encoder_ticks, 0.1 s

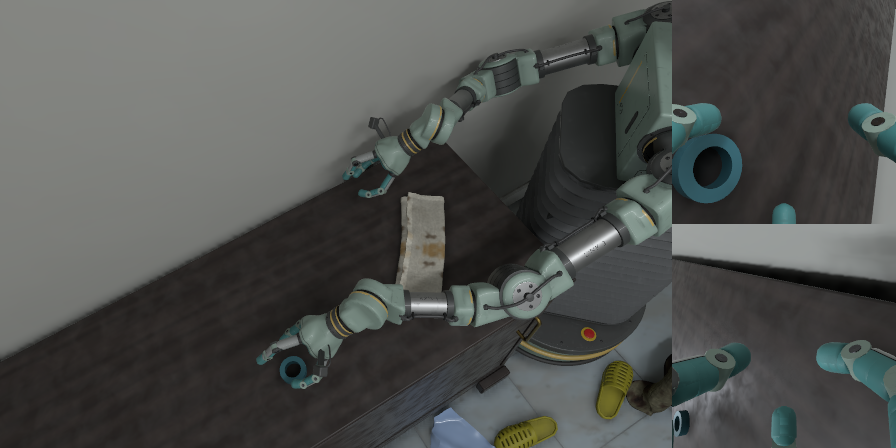R joints 71 -10 -67 66 46 -75 -114, 680 209 929, 72 37 -59, -52 -28 -81, 50, tips 0 -33 147, 29 16 147, -29 17 147. L joints 67 46 -40 41 46 -53 -139, 724 674 916, 69 46 -56, 46 31 83, 93, tips 0 55 146, 47 -27 147, -47 -27 146. Torso joints 289. Camera 462 896 1908, 20 -48 -85, -96 -26 -9
2860,1932,1290,2798,2573,1191,746,50,0,-33,147,29,16,147,-29,17,147,2810,2574,1595,2514,2575,1446,462,93,0,55,146,47,-27,147,-47,-27,146,289

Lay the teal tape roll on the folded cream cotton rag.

2860,1933,1290,2798,2573,1191,745,50,0,-33,146,28,17,147,-28,16,146,2797,2570,1593,2497,2569,1477,454,93,0,55,146,47,-27,147,-47,-27,146,289
